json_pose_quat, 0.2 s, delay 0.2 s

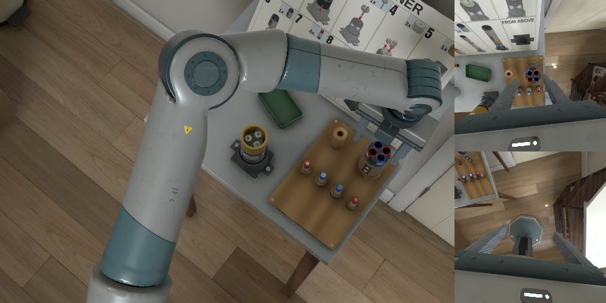R 399 -21 330, 0 0 -100, 0 -100 0, 128. L 648 336 133, -1 0 -100, 42 -91 -1, 70. Camera 202 125 1253, 16 29 -94, 87 -50 -1
{"right": {"position": [0.399, -0.021, 0.330], "rotation": [0.001, 1.000, 0.000, -0.001], "gripper": 0.128}, "left": {"position": [0.648, 0.336, 0.133], "rotation": [0.003, -0.976, -0.217, 0.003], "gripper": 0.070}}

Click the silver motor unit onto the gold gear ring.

{"right": {"position": [0.398, -0.021, 0.330], "rotation": [0.000, 1.000, 0.000, -0.001]}, "left": {"position": [0.658, 0.330, 0.130], "rotation": [0.000, -0.976, -0.217, -0.003]}}
